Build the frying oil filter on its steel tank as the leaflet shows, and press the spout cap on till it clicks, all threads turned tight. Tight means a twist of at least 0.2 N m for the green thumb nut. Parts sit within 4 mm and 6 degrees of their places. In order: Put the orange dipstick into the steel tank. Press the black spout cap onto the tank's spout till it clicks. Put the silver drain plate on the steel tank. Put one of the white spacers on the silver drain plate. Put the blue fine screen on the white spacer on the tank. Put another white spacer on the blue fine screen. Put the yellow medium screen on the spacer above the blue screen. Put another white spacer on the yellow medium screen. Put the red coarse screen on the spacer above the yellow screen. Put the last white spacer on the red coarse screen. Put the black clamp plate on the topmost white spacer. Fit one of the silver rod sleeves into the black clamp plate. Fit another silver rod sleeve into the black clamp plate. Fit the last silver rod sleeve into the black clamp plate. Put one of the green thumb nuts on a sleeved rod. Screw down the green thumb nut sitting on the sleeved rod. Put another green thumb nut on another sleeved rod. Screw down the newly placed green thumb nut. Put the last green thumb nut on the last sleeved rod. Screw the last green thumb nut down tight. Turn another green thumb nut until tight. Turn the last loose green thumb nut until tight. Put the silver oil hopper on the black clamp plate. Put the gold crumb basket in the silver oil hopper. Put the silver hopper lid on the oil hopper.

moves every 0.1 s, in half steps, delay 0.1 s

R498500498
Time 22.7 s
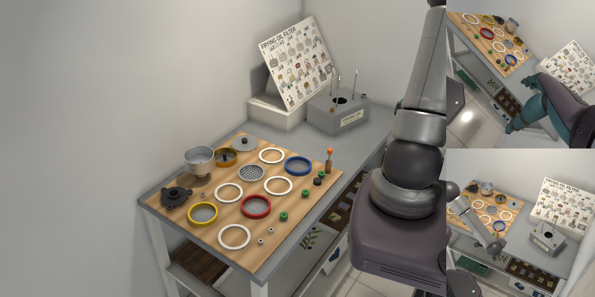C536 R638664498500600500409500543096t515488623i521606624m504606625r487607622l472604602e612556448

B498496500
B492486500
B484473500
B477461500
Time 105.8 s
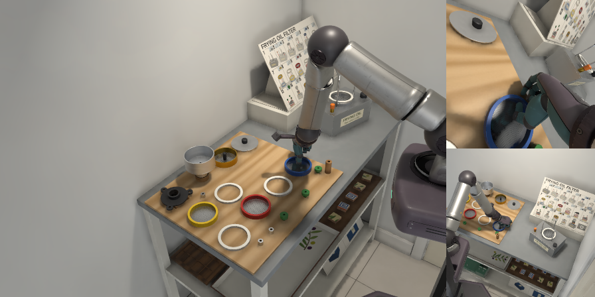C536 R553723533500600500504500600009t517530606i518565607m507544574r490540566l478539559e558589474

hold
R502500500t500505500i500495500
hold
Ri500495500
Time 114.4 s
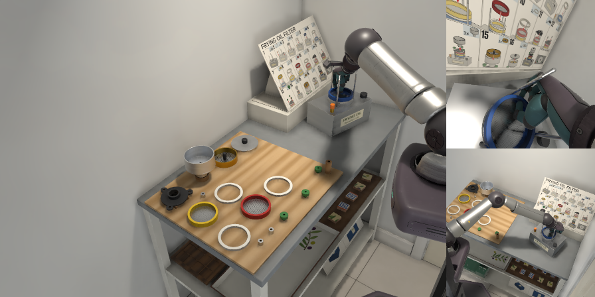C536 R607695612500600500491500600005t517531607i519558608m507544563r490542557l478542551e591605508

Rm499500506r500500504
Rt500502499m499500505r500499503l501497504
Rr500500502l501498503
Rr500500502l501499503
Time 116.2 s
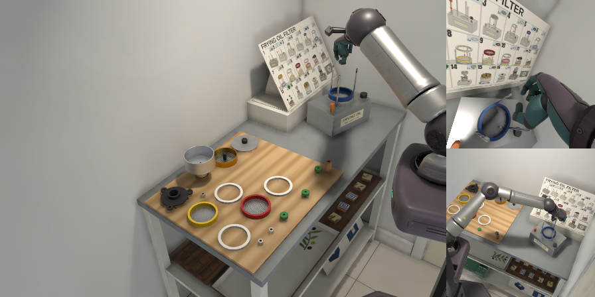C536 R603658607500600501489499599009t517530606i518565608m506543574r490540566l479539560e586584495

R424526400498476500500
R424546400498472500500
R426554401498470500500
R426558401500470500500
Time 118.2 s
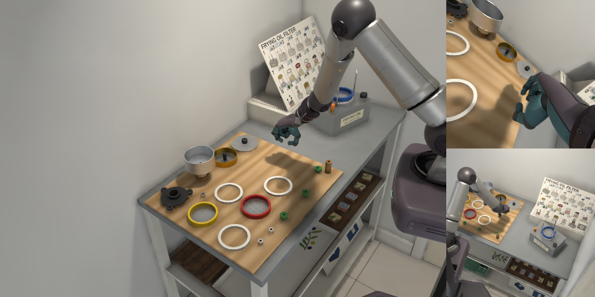C536 R538704525500600500418500557009t517530606i518565608m506543574r490540566l479539560e566575471

R426558403500476502500e439544463
R429556407500482502500
R440548420500488502500
R453538435
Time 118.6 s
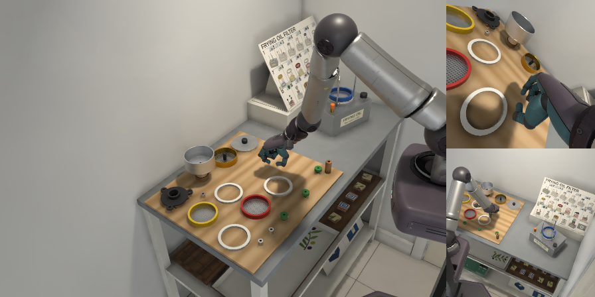C536 R526713511500600500411500546009t517530606i518565608m506543574r490540566l479539560e558581466

R473522460
R488510481
R498502496500500500500
hold
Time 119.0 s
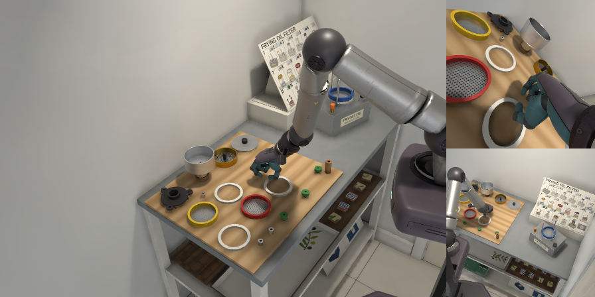C536 R520718502500600500410500544009t517530606i518565608m506543574r490540566l479539560e552585459

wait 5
R502500502
hold
hold
hold
hold
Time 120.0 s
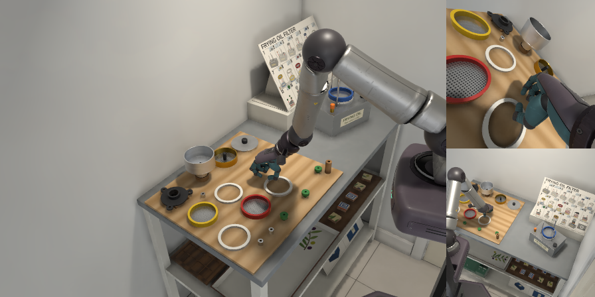C536 R520718503500600500410500544009t517530606i518565608m506543574r490540566l479539560e552586460

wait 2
R504514500
R504528500
R504534500
R502528502e489528511
R502522502
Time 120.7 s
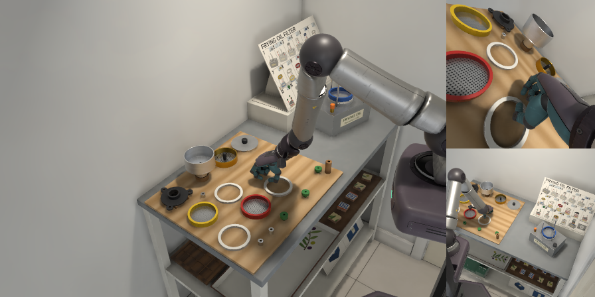C536 R520722503500600500410500544009t517530606i518565608m506543574r490540566l479539560e550589460

R502516500
R502510500
hold
hold
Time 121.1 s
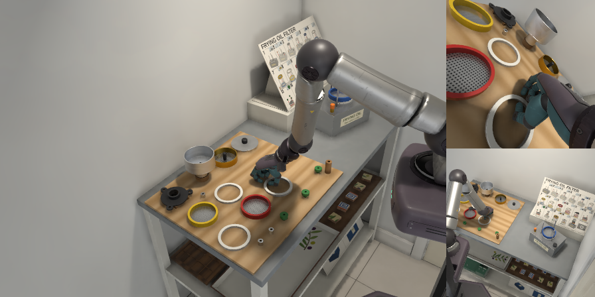C536 R520725503500600500410500544009t517530606i518565607m506543574r490540566l479539560e549592461

Rt500505500i500495500
hold
hold
Ri500496500
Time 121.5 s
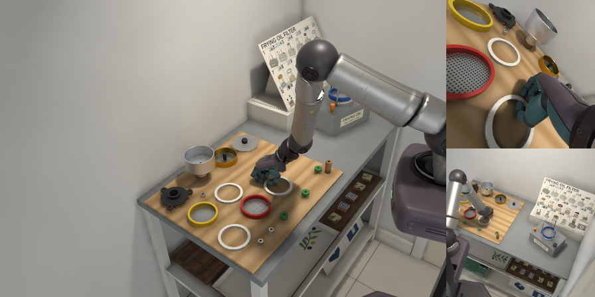C536 R520725503500600500410500544002t517534606i518561607m506543574r490540566l479539560e549592461

Ri500496500
Rt500501500i500496500
Rt500502500i500496500
Rt500503500i500496501
Rt500499500i500500501
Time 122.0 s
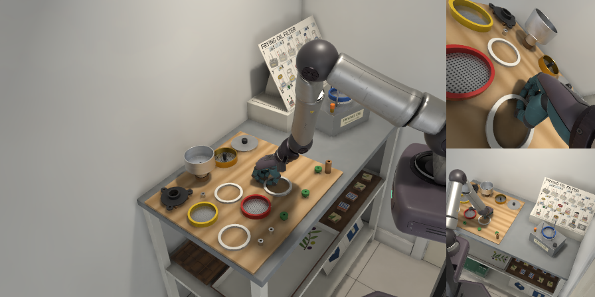C536 R520725503500600500410500544000t517536607i518556608m506543574r490540566l479539560e549592461

Rt500501499i500499499m500501499r500500499l500500499
Rt501504497i501496497m500500497r500500497l501500497
Rm500500497
Rt501505498i501495498m500500497r500500497l501501497
R502492500m500500497r500500497l501501497
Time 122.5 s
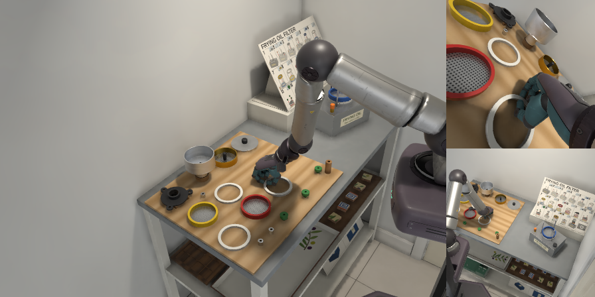C536 R520725503500600500410500544000t518536606i519556607m506543571r490540563l479539556e549592461

R502484500m500500497r500500497
R502470500m500500497r500500497l500500498
R502460500m500500497r500500497l500500498
R502468500
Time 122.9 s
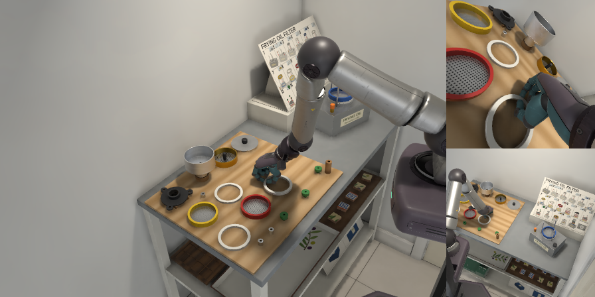C536 R520722503500600500410500544000t518536606i519556607m506543567r490540560l479540554e550590461

R502480500m500500497r500501498l500501498
R502494500
hold
Rm500501498r499501499l500501499
